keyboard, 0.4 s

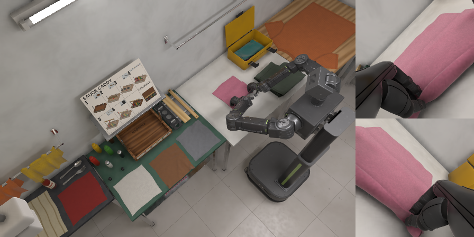R 391 1804 1201, -5 100 5, -64 -7 77, 1, tips 12 31 106, 14 45 106, 4 45 105, -11 40 103, -23 40 92. L 264 1802 1093, -5 100 5, 64 7 -77, 2, tips 13 -27 105, 18 -42 106, 3 -41 105, -10 -38 103, -23 -40 92. Base. Camera 1821, -9 87 48, 99 10 0

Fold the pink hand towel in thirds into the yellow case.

R> a2 r8 w2 x1 L> a2 r8 w1 x2 thumb -1 -1 -1
